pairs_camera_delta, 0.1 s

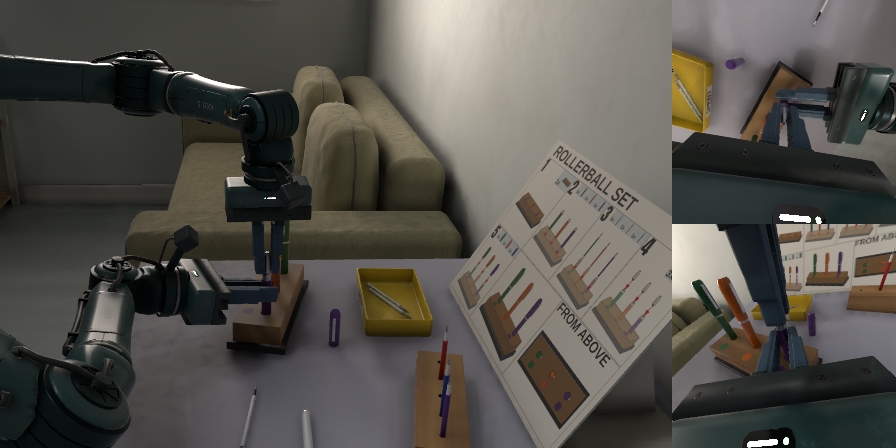R -99 94 968, 87 5 48, 44 35 -83, 13. L -95 55 951, -5 92 40, -98 3 -21, 11. Base. Camera 548, 5 -92 -39

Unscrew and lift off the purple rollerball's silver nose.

R: position x=+0 y=+0 z=+0 rotation rx=-0.2 ry=+0.0 rz=-0.2 grip=-13 | L: position x=+1 y=+0 z=+0 rotation rx=+0.5 ry=-10.8 rz=-4.5 grip=-11 | base forward=+0 left=+0 turn_left=+0.0
